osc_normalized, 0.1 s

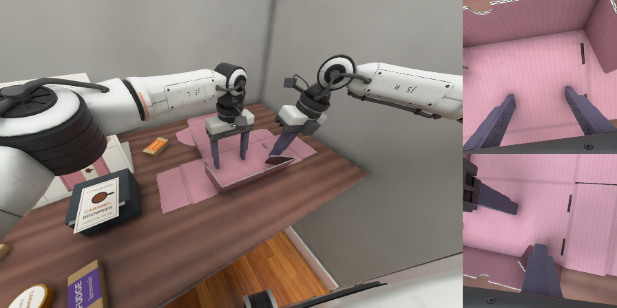R 467 -231 49, 12 28 -95, 21 -95 -25, 0. L 509 -96 15, 1 0 -100, -22 98 0, 85. Base. Head -13 43. Camera 147 -17 386, 72 -16 -68, -22 -97 0

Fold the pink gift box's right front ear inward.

[0.115, -0.006, 0.018, 0.027, 0.037, -0.029, 1.00, 0.000, 0.000, 0.000, 0.000, 0.000, 0.000, -0.33, 0.000, 0.000, 0.000, 0.000, 0.000]
